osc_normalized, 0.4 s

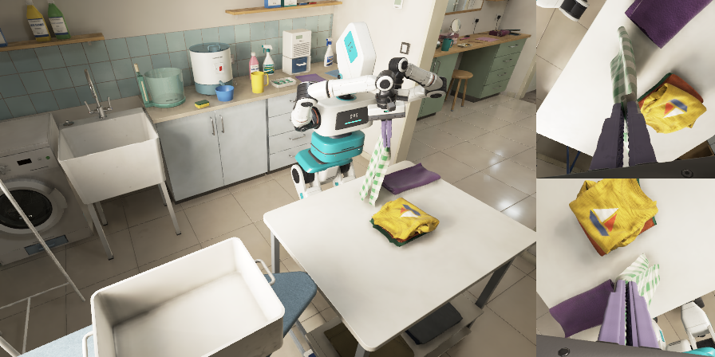R 492 -99 339, 9 18 -98, -59 -78 -20, 3. L 366 1 336, 23 -24 -94, 63 78 -5, 7. Base. Camera 1318 -961 952, -76 31 -57, 40 92 -3

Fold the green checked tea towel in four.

[-0.020, 0.103, 0.126, 0.083, -0.032, -0.282, 0.93, 0.082, 0.246, 0.132, 0.049, -0.112, -0.280, 0.88, 0.000, 0.000, 0.000]
